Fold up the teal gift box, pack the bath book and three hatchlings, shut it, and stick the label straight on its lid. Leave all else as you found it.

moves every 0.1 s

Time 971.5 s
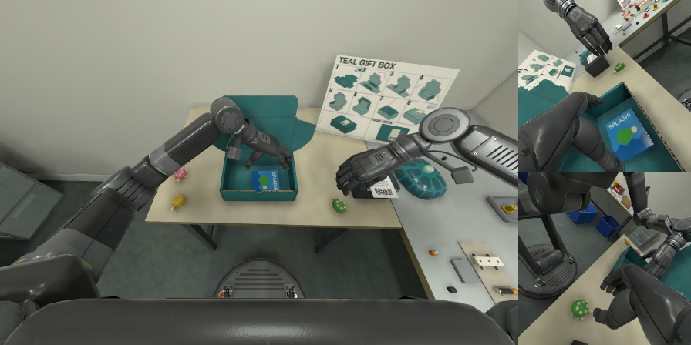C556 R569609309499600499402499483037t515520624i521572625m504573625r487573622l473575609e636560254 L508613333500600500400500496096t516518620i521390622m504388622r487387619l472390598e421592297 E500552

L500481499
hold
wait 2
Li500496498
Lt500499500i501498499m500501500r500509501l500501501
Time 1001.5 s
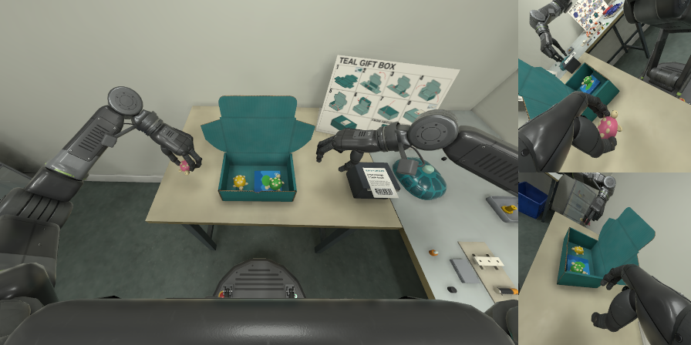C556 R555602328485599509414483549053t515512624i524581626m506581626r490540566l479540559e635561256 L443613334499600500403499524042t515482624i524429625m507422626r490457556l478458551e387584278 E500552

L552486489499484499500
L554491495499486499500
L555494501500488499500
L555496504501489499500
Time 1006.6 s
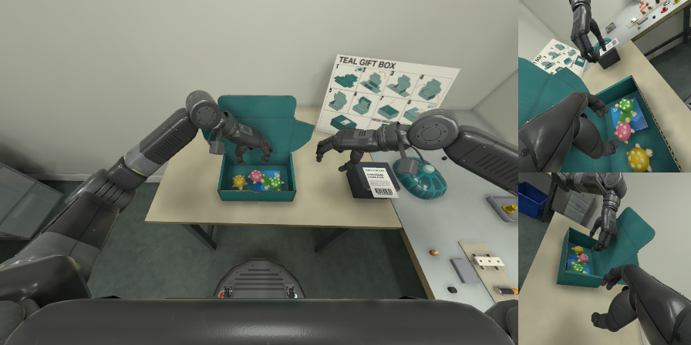C556 R555602327485599509414483549053t515512624i524581626m506581626r490540566l479540559e635561255 L495608335503600500402503480054t515488624i524419625m507419626r490460566l479461559e411590294 E500552

L449483484501502492500
L442491482501502491500
L454495485501501493500
L475498492
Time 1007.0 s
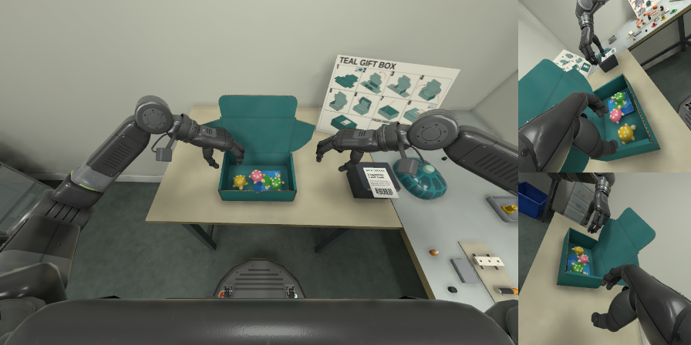C556 R555601328485599509414483549053t515512624i524581626m506581626r490540566l479540559e636561256 L476604329514599503403514482054t515488624i524419625m507419626r490460566l479461559e394590280 E500552

hold
hold
hold
hold
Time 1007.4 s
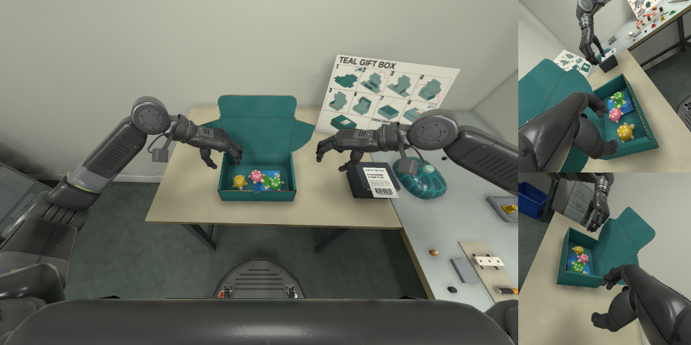C556 R555602328485599509414483549053t515512624i524581626m506581626r490540566l479540559e635561256 L476604329513599502403514482054t515488624i524419625m507419626r490460566l479461559e392590279 E500552

L499499499
B496501500
B484502499
B468504499
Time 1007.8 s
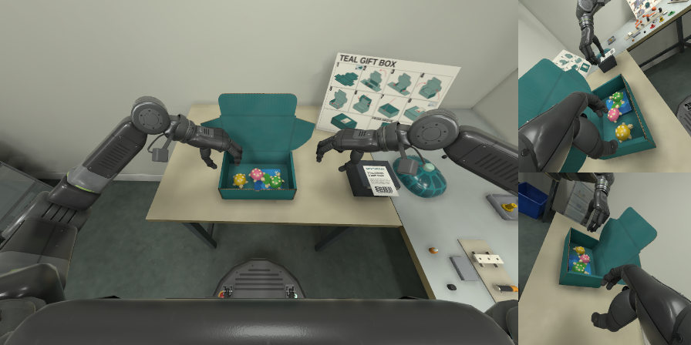C556 R555602327485599508414483549053t515512624i524581626m506581626r490540566l479540559e635561255 L476605328513599502403513482054t515488624i524419625m507419626r490460566l479461559e392590278 E500552

B456506499
B453507498
B460506498
B475504499
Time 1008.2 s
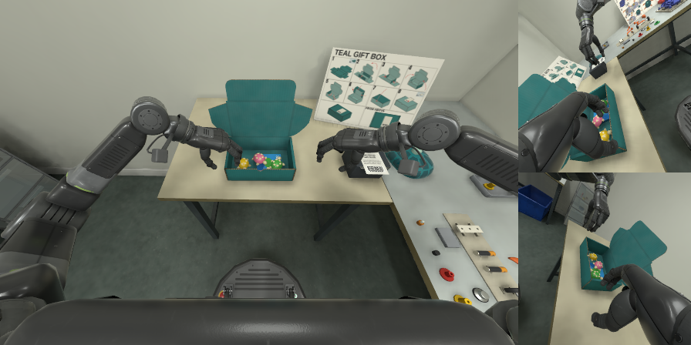C555 R555601328485598510414482548053t515512624i524581626m506581626r490540566l479540559e636561260 L476603329513599503403514482054t515488624i524419625m507419626r490460566l479461559e393590283 E500552

hold
hold
hold
hold
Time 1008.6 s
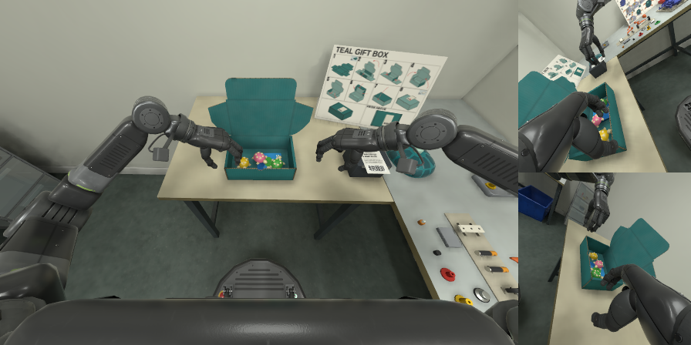C556 R555602327485599508414483549053t515512624i524581626m506581626r490540566l479540559e635561254 L476604328513599502403513482054t515488624i524419625m507419626r490460566l479461559e392590278 E500552

hold
hold
hold
hold
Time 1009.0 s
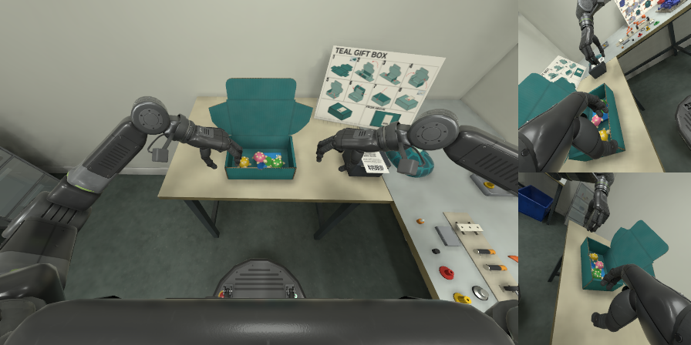C556 R555601328485599509414483549053t515512624i524581626m506581626r490540566l479540559e635561256 L476604329513599502403514482054t515488624i524419625m507419626r490460566l479461559e392590280 E500552

hold
hold
hold
Lt500502501i499497501m499503498
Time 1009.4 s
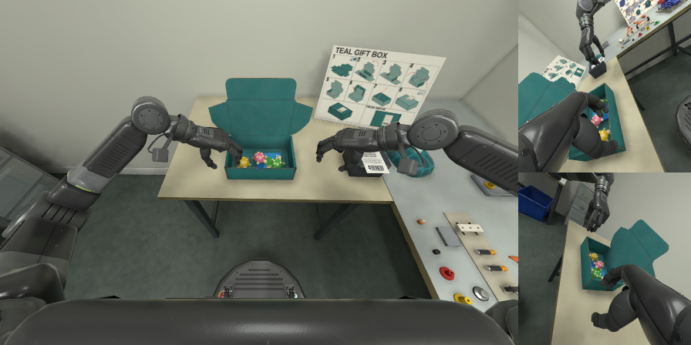C556 R555602328485599509414483549053t515512624i524581626m506581626r490540566l479540559e635561256 L476604329513599502403514482054t515488624i524419625m507419626r490460566l479461559e392590279 E500552

Lt500509501i497489501m498518490
Lt500517500i495485500m499532472
Lt500520498i494481498m500530457
Lt500515497i495487497m502517466
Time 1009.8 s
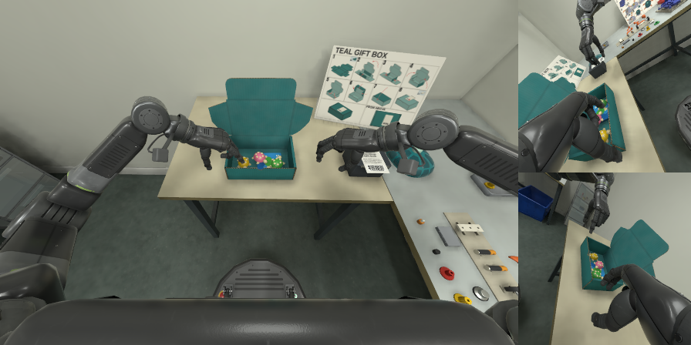C556 R555602328485599509414483549053t515512624i524581626m506581626r490540566l479540559e635561256 L476604329513599502403514482066t515507624i517397625m506455587r490460566l479461559e392590279 E500552

Lt500508498
Lm500501493
Lm500499495
hold
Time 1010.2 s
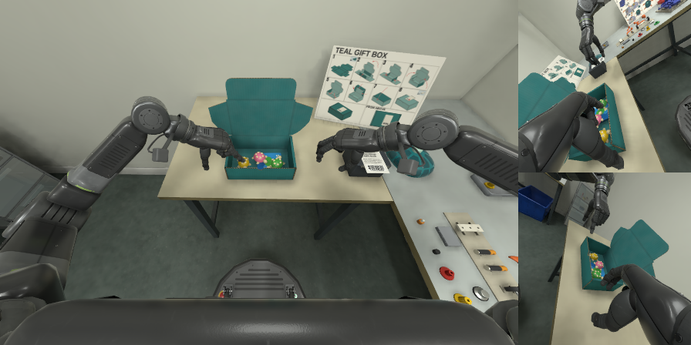C556 R555602328485599509414483549053t515512624i524581626m506581626r490540566l479540559e635561256 L476604329513599502403514482070t515512623i516399625m506456574r490460566l479461559e392590279 E500552

Lm500500499
Rt500499500i499502500m500499499
Rt500494501i498509501m499486493
Rt500485501i495517501m499470478
Rt500480499i494517499m500467460
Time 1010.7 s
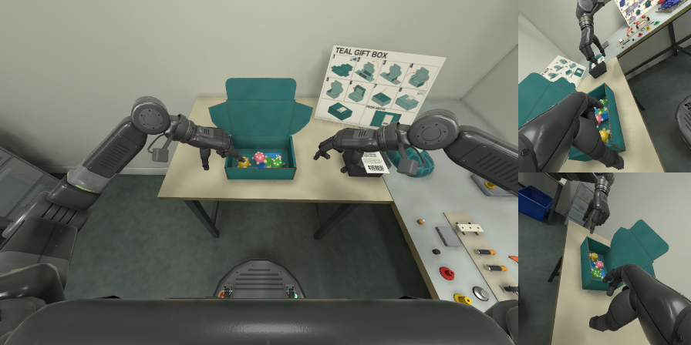C556 R555602328485599509414483549060t515501625i520596627m505556609r490540566l479540559e635561256 L476604329513599502403514482070t515512623i516399625m506457574r490460566l479461559e392590279 E500552

Rt500483498i494514497m501480460
Rm501494475
Rm501498492
Rm500500497
hold
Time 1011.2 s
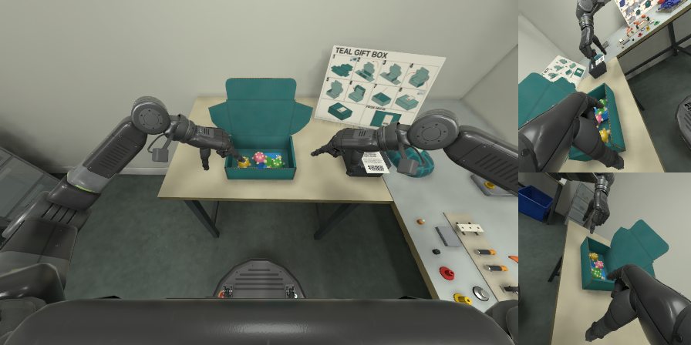C556 R555602328485599509414483549071t515488623i515604624m506543575r490540566l479540559e635561256 L476604329513599502403514482070t515512623i516399625m506457574r490460566l479461559e392590279 E500552

hold
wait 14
R498482511500507500500t500508501i499497501 L499501503500501500500t500491501i499502500
R497464523500514500500t500513501i499491501 L498502507500502499500t500486501i499508500
R495454530501518500500t500515501i500488501 L497503509500502499500t500484501i500509500
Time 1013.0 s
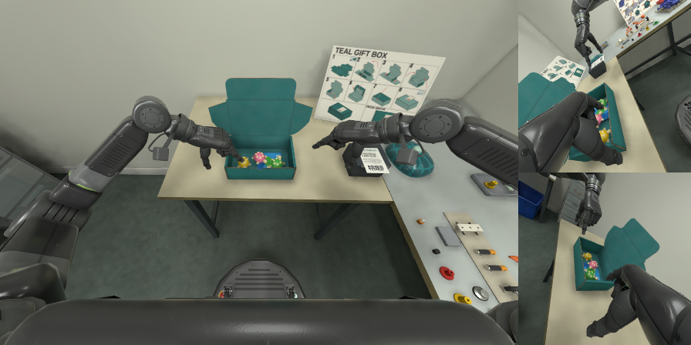C556 R555595332486598510419483556061t515496624i515600625m506544575r490540566l479540559e634560259 L476605330514599502402514484059t515504624i515404626m506457574r490460566l479461559e393590280 E500552

R495455530501518500500t500513500i500488500 L497503509500502499500t500486500i500507499
R495455530501518500500t500513500i500489500 L497503509500502500500t500486500i500508499
R496456529501517500500t500514500i500489500 L498503508500502500500t500487500i500511500
R492457529501518500500t500513500i500489500 L498503508501502499500t500489500i500512500
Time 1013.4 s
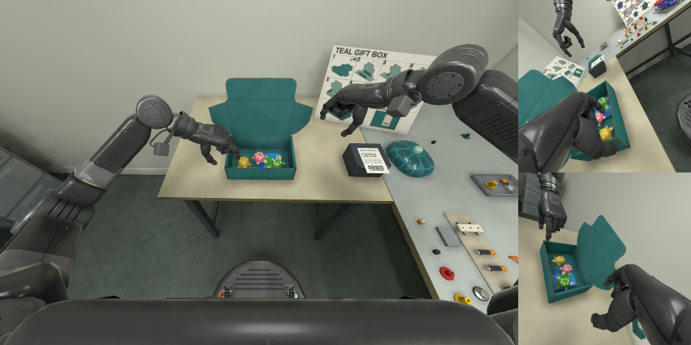C556 R553577345489598514436482575035t515513624i515584626m506544575r490540566l479540559e629557270 L475606334514599501402514486035t515486624i515416625m506457574r490460566l479461559e394590281 E500552

R486460528501518500500i500489500e479483535 L498503508501502499500t500492500i500512500
R475468527501518500500t501500500i500497500m500500499 L497503508500502499500t500499500i500503500
R464475525501517500500t501506499i501493499m500500498r500500498l500500499 L497503508500502499500t501494499i501507499m500500498r500500498l500500499
R455484523501516500500t500502500i500496500m501500500r500500501l500499501 L497503508500503500500t500499500i500503500m500499500r500501500l500500501
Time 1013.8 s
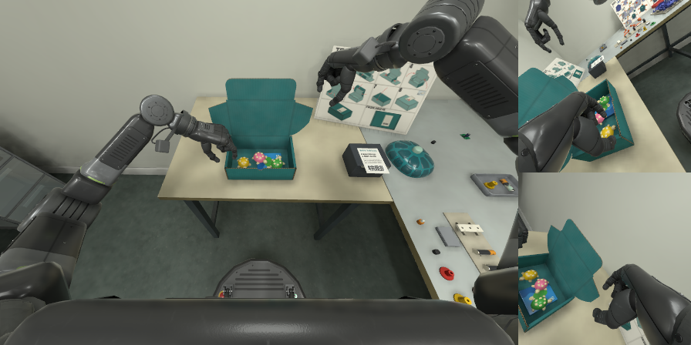C556 R544564357492598517457482588023t516521624i515574625m506544573r490540565l479540559e618551286 L474608338516599501402516489023t515479624i515426625m506457574r490460565l479461559e396591282 E500552

R452488521501515500500t500503499i500495499r500500501l500499500 L497502509501503500500t500499500i500504500m501500500r500500501l500500501
R450490520501515500500t499499500i499500500m500500501l500500501 L498502509t500494499i500509499m500500498r500500499l500500499
R451491519501515500500 L498503508500502499500t500499500i500502500m500500501r500499500l501500500
R451491519501514500500e447483529 L498503507500502499500t500502500i500497500r500500501l500500501
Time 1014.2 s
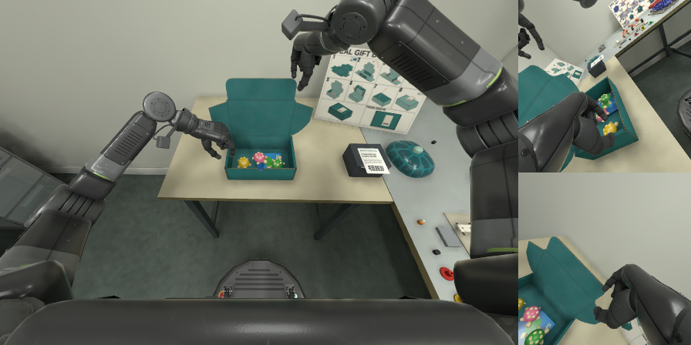C556 R525559366496598518477481595020t515523624i515571625m506543574r490540566l479539560e599546302 L473610341516599501402516493014t515474623i516433625m506457573r490460565l479461559e398591284 E500552

R452491519501514500500 L498503508500502499500t500504501r500500501l500500501
R452491519501515500500 L499502508500502500500
R454492518501514500500 L499502507500502500500
R471494511501508500500 L499501504
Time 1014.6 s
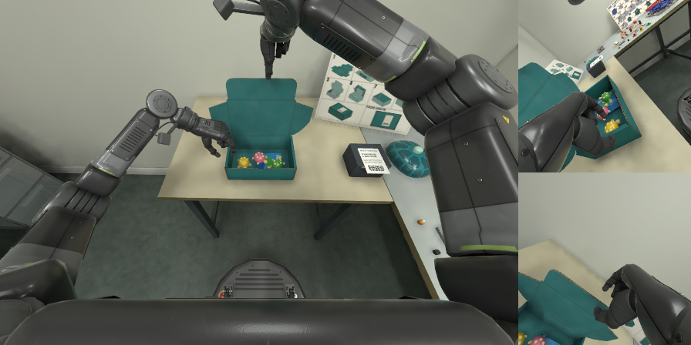C556 R505556374500598519497481598020t515522624i515572625m506544574r490540566l479539560e575539310 L473611345517599500402517496021t515478624i516428625m506456575r490460566l479461560e401591286 E500552

R490497503501503500500
L502498499501500500500
L503498499
hold
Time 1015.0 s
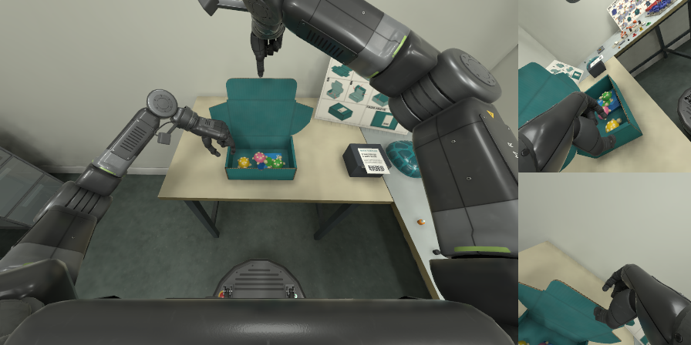C556 R502556375500598520500480598020t515522624i515572625m506544574r490540566l479539560e572539311 L473611345517598501402517496021t515478624i516428625m506456575r490460566l479461560e401591286 E500552

hold
hold
L501499499
R501499498 L502498499
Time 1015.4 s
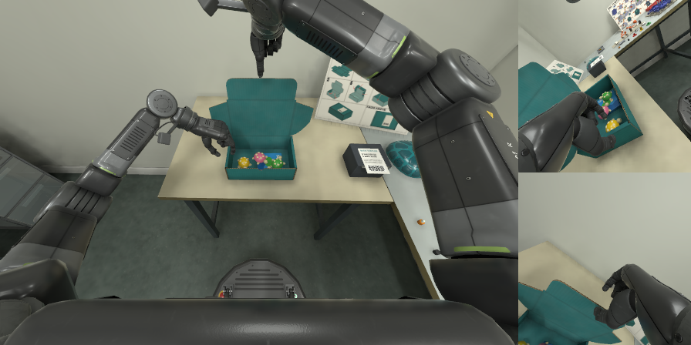C556 R502556375500598520500480598020t515522624i515572625m506544574r490540566l479539560e572539311 L473611346518598501402518496021t515478624i516428625m506456575r490460566l479461560e401591286 E500552

hold
hold
hold
R501506500t500504500i500495500 L501505499t500499500i500501500
R501513500 L501510499t500494499i500504499m500500499r500500499l500500499
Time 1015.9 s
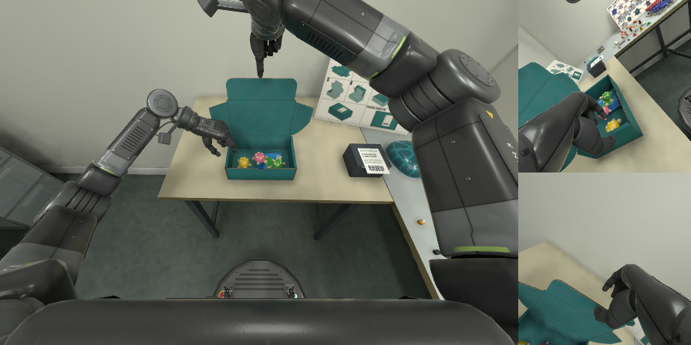C556 R502557375500598520500480598019t515523624i515571625m506543574r490540566l479539560e572539311 L473612346518598501402518496021t515478624i516428625m506456575r490460566l479461560e401591286 E500552

R501517501 L501514500t500497500i500501500m500500499r499500500l501500500
R502516501499500500500t500502500i500497500r500500499 L501513500t500498500i500501500r499500500
R502516501t501506499i501493498m500500498r500500498l500500498e503506500 L501513500t500494499i500505499m500500499r500500499l500500499
R501516500t500499500i500499500m500500501r499500500l501500500 L501513499t500501500i500499500m500500501r501500500l500501500
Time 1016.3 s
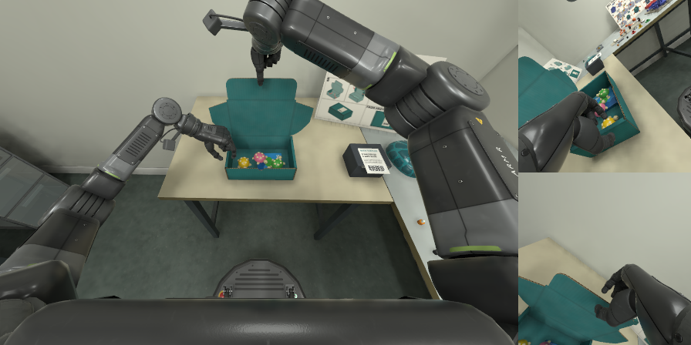C556 R502564376500598519500481598011t515528624i515565625m506543573r490540565l479539559e573543311 L473618346518598501402518496014t515473624i516432625m506456573r490460566l479461559e402593285 E500552

R501517500t500503499i500496499m500500499r500500499l501500500 L501512499t500496499i500503500m499500500l500500499
R501515500t500498501i500503501m500500501r500500501l500500501 L500511500t500503501i500499501m500500501r500500501l500500501
R501509500499500500500t500499501 L500507500t500498500i500501500l500499500
R501503499 Lt499503501i499499501l500500501
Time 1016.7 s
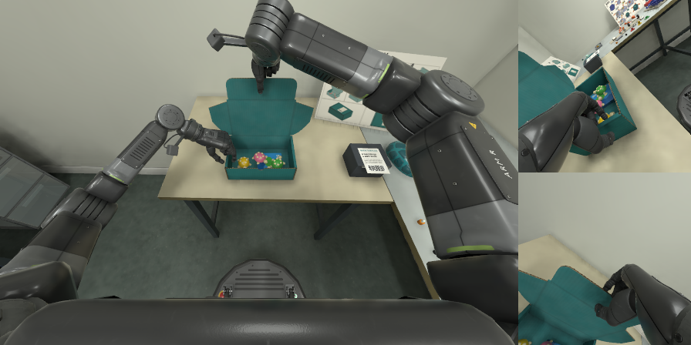C556 R502570376501598519500481598012t515528624i516565625m506543574r490540566l479539559e573546311 L473623346518598501402518496014t515473624i516432625m506457574r490460566l478461559e402595284 E500552

Lt500502500i499500500
hold
Ri499500500
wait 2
R502499499 L502498499
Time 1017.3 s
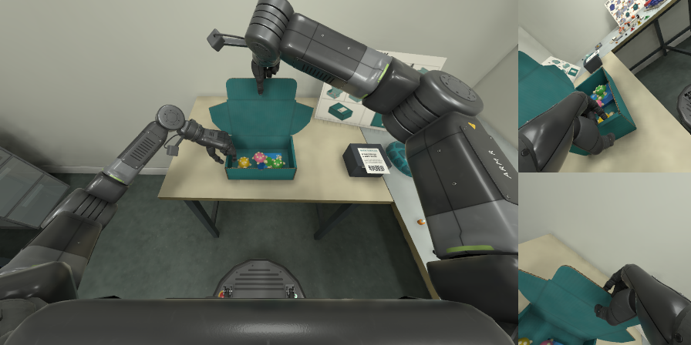C556 R502570376501598518500482598013t515527625i515566625m506543574r490540566l479539560e573546311 L473623346518598501402518496016t515475624i515432625m506457574r490460566l478461560e402595284 E500552

hold
Rm499500501
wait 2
Rt500506500i501495500 Lt500495500i500504500
hold
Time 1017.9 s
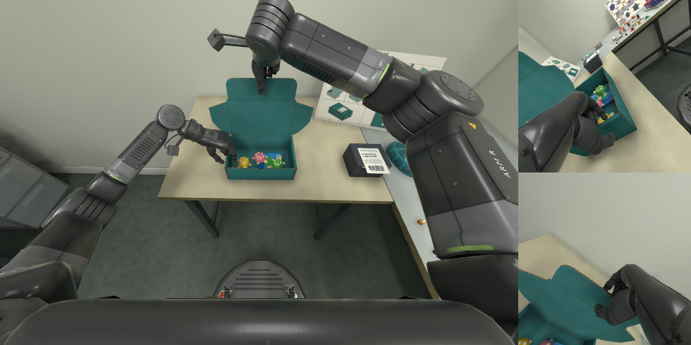C556 R503570376501598518500482598011t515528625i515565625m506543574r490540566l479539560e573546311 L473622346518598501402518496014t515474624i515433625m506457574r490460566l478461560e402595284 E500552

Rt500505500i500495500m501500500 Li500504500
Rt500505500i500495500 Lt500496500i500505500
Rt500505500i500495500
Rt500505500i501495500 Lt500497500i501505500
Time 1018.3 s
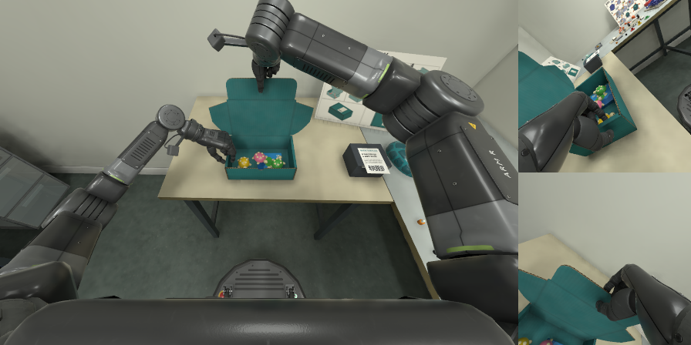C556 R503570376501598518500482598000t515536625i516558626m507543574r490540566l479539560e573546311 L473622346518598501402518496006t515468624i515438625m506456574r490460566l478461560e402595284 E500552

Rt500505500i501495500 Lt500496500i501505500
Rt500505500i501495500 Li501505500
Rt500502499 Lt499496500i500505500
Rt501513495i502487495m500500498r500500499l500500499 Lt500499500i500502500
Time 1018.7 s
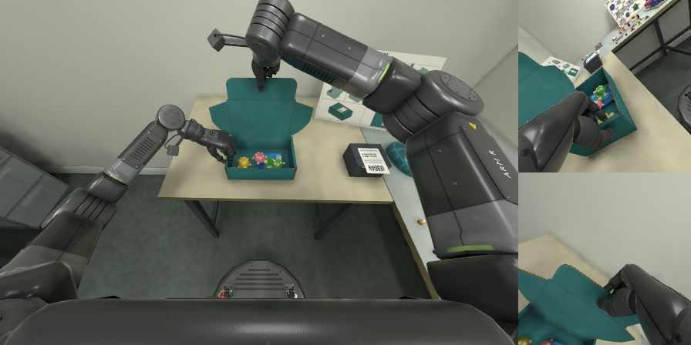C556 R503570376501598518500482598000t515539625i517555626m507543574r490540566l479539560e573546311 L473622346518598501402518496001t515466625i516443626m506456574r490460566l478461560e402595284 E500552

Rt503524488i505475487m500500497r500500497l501500497 Lt501488496i502512495m500500499r500500498l501500498
Rt504532483i506469481m500500497 Lt503476489i505524488m500500497r500500497l501500497
Rm500500497r500500497l501501497 Lt504468484i506531482r500500497
Rm500500497r500500497 Li506530483m500500497r500500497l501500497
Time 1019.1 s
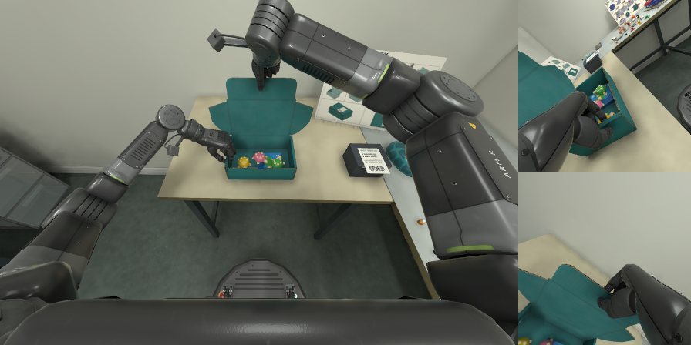C556 R503570376501598518500482598000t516541624i517553625m507543571r490540563l479540556e573546311 L473623346517598501402517496000t515463624i516445625m506456572r490460564l479461557e402595284 E500552

Rm500500497r500500497l500500498 Lm500500497r500500497
Rm500500497r500500497l500500498 Lm500500497r500500497l501500498
Lm500500497r500500497l500500498
Rm500500497r500501497l500501498
Lm500500497r500499497l500499498
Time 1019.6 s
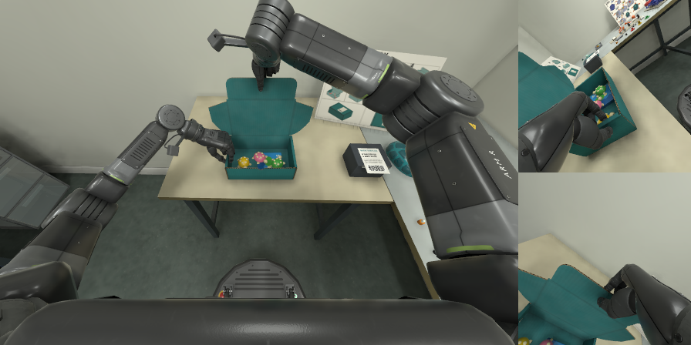C556 R503570376501598518500482598000t516541623i517553625m507544565r490540558l478541553e573546311 L473623346518598501402518496000t515463623i517445625m507456567r490460559l479461554e402595284 E500552

hold
Rm500501498r500501499l500501498 Lm500500497l500499498
R501498498
Lm500499498r499499499l500499499
Rm500501499r499501499
R501498499
Lr500498499l500499500
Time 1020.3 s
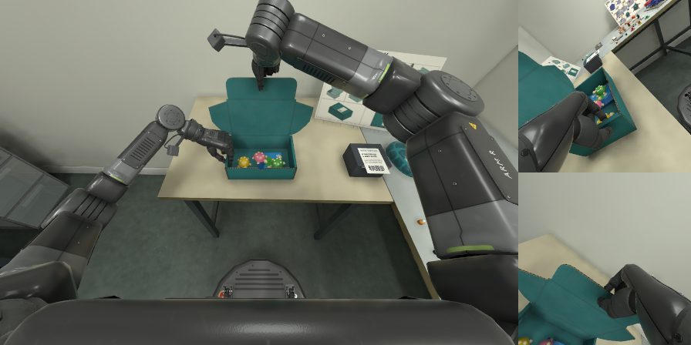C556 R503570376501598518500482598000t516541623i517553625m507545563r490542556l478542551e574546311 L473622346518598501402518496000t515463623i517445625m507455563r490458556l478459551e402595284 E500552

hold
R501498498502500501500
R501499494508500501500
R501501491515500500500
R501501489519500500500
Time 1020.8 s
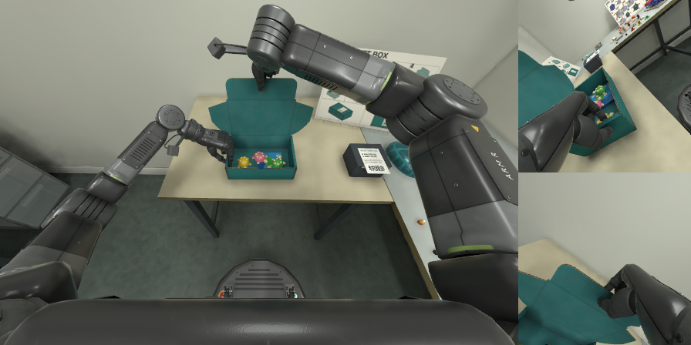C556 R503570375500596528500472596000t516542623i517553625m507545563r490542556l478542551e576548311 L473623346518598501402518496000t515463623i517445625m507455563r490457556l478458551e402595283 E500552

R501501489520500500500
R501502489519500500500
R501503489519500500500e508509498
R501503489520500500500e507509498
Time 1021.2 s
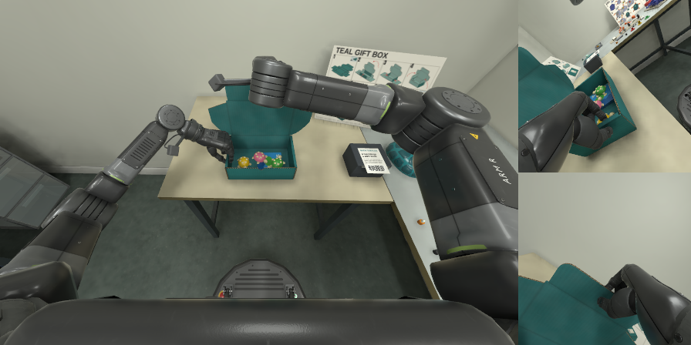C556 R503571372500585553500447585000t515542623i517553625m507545563r490542556l478542551e581552310 L473622346518598501402518496000t515463623i517445625m507455563r490457556l478458551e402595284 E500552

R501504489520500500500e505511498
R501504488520500500500e503513498
R501505488520500500500t504529485r500501500e503515498
R501506490520500500500e500515499
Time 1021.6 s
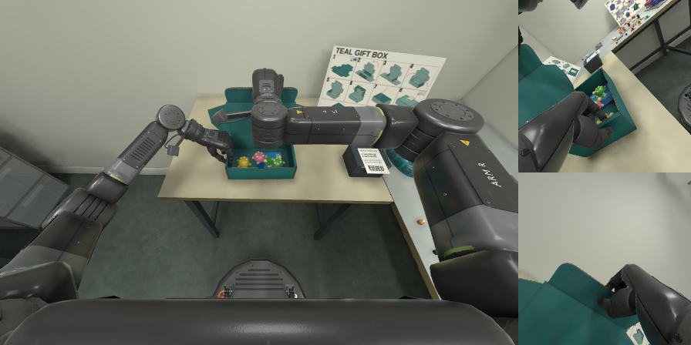C556 R503572368500567574500426567000t516542623i517553625m507545563r490542556l478542551e582557309 L473623346517598501402518496000t515463623i517445625m507455563r490457556l478458551e402595284 E500552

R501506491521500500500e499515499
R501507491521500500500e497515499
R502508492521500500500e496515499
R502509492521500500500
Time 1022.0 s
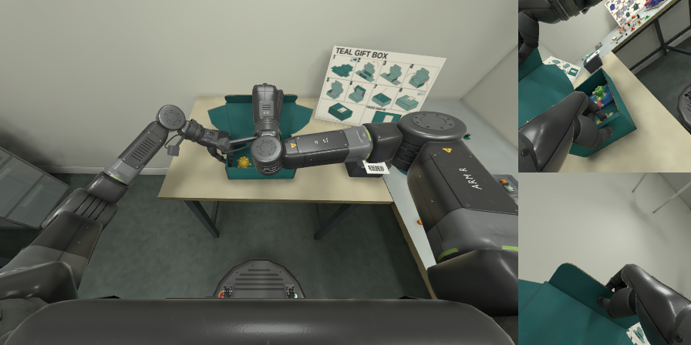C556 R503574365499544590500410544000t516542623i517553625m507545563r490543556l478542551e581563309 L473623346517598501402518496000t515463623i517445625m507455563r490457556l478458551e402595284 E500552

R501509493521500499500
R501510494520501499500
R501511495520500500500
R501512495521500500500e494530494
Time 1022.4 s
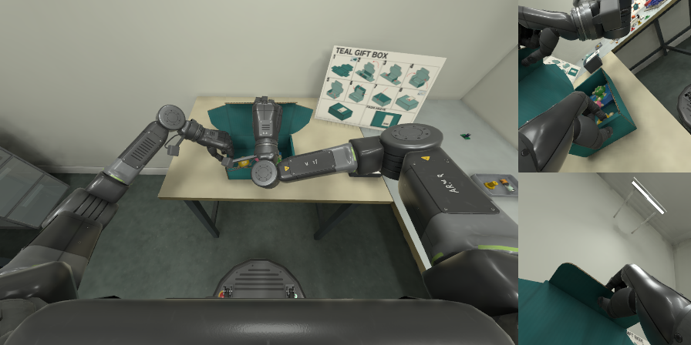C556 R502577362499517599500401517000t516542623i517554625m507545563r490543556l478542551e578570308 L473623346517598501402517496000t515463623i517445625m507455563r490457556l478458551e402595284 E500552

R502513496521500500500e495537490
R502517497520501500500e492538489
R502521499519501500500e489534489
R502523502513501500500t504527486i507467481e490530488
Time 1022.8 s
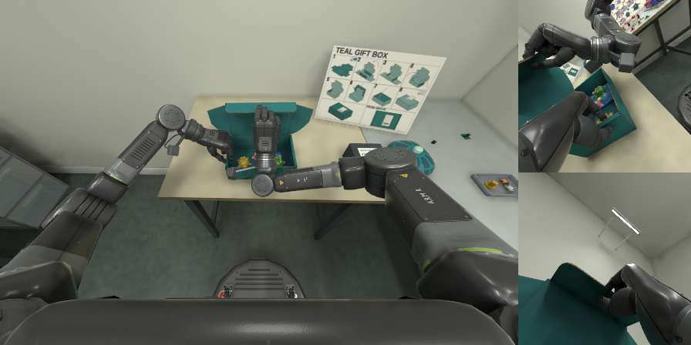C556 R502582361499488599501401488000t516544623i517555626m507545563r490543556l478542551e575584304 L473622346517598501402518496000t515463623i517445625m507455563r490457556l478458551e402595284 E500552

R502522504506501499500e493525489
R502516504e497516492
hold
R502503502499500500500
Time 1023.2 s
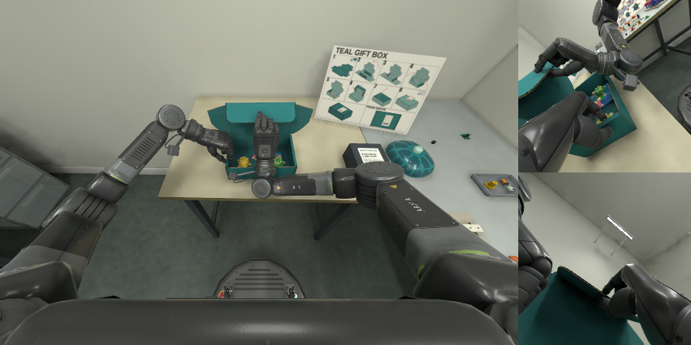C556 R502587362500482598500402482000t516542623i516554625m507545563r490543556l478542551e574590301 L473623346518598501402518496000t515463623i517445625m507455563r490457556l478458551e402595284 E500552

hold
hold
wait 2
R502499496t501515494i503482492 Lt502484494i503517493
R502495491t499500500i500499500e507503496 Lt500501500i500501500
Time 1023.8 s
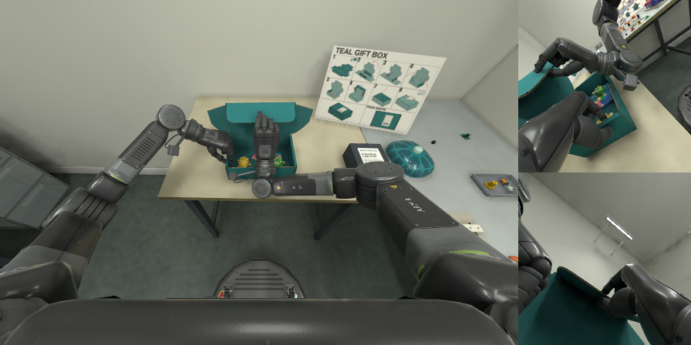C556 R503587361499481598500402481000t517542624i519554626m507545563r490543556l478542551e574590301 L473623346517598501402518496000t516463623i517445625m507455563r490457556l478458551e402595284 E500552

R501491488496501500500t499499500i498501500e510506494 L501497499i499499500
R500488488493501500500t498499500i495502500e512504495 L501497499t499501500i499498500
R501486491487501499500t500498500i499500499e513497498 L500494499t499501499i499498499
R502484492483500499500t500497500i499501499e514493500 L500489499t500502499i500498499
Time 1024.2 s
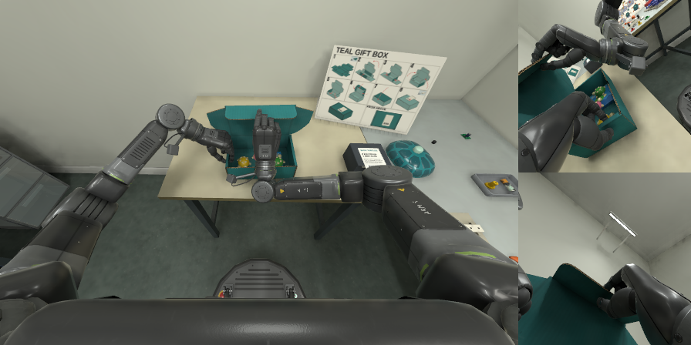C556 R503583357500491600500400491000t516540624i517558626m507545563r490543556l478542551e579591299 L473622346518598501402518496002t516466624i516442625m507455563r490457556l478458551e402595284 E500552

R502482490481500500500t500491500i498507498m500498503r500499502l500499503e512492500 L501482499t500508500i499491499m500502503r500502504l501502502
R501482487480500501500t499485500i497514498m500499504r500498506e509493501 L500477499t500513501i499486500m500502505r500501503l500501503
R500479483480500500500t499483500i498518498m500499507r500499505l501498506e505492503 L498472502498496498500m500501507r500502507l501502505
R501477480480500500500i499513499l500499503e502492504 L495472504495491497500m500500506l500501504
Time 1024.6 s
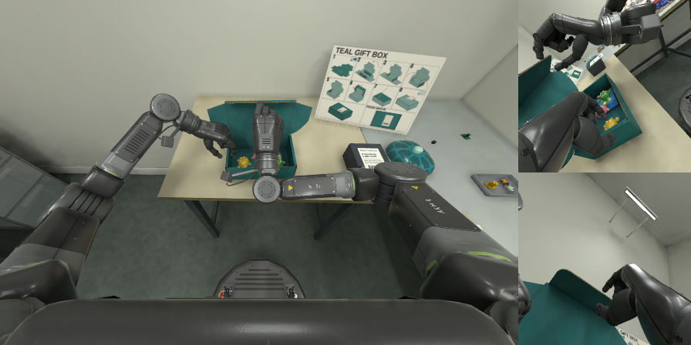C556 R503577352500519598500402519017t515526624i514572624m507544567r490541561l478540555e582588300 L473613346518598500402518494019t515477624i515429625m507457568r490459560l478460554e401592286 E500552

R504476483481499500500i500503501m499500506r500500502l500500503e502490504 L493475506493486496500m500499505r500500504
R506478488481498501500t500498501i501497502m499500504r500500502l500500502e504489504 L491479507493483495500m500499504r500500502l500500502
R511483497481497501500m500500503r500500502e509488502 L491484507492482494500r500500502
R514487504481496502500r500500502l501500501e515487500 L491485507492483494500l500500502
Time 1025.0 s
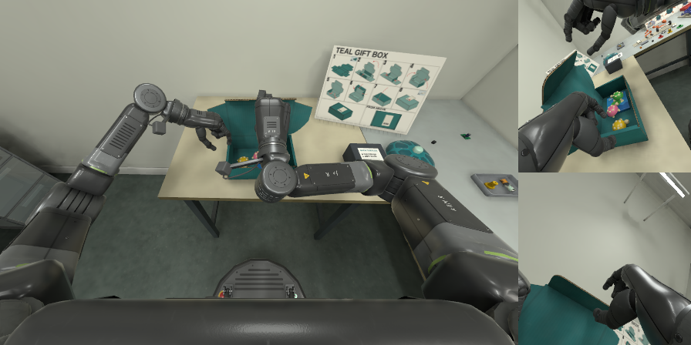C556 R505569347497546589500411546024t515520625i515575626m506543573r490541564l478540558e584584301 L469604349526596495407523470023t515479624i515427625m507456574r490459565l478460558e398590285 E500552

R516489509481495503500m500500501l501500501e519485499 L491485507492483494500
R517490510481495503500 L491485508492482495500l501500501
R517490511481495503500r500499501 L491486508492482495500
R516490511481495503500l500499501 L491485507493483494500
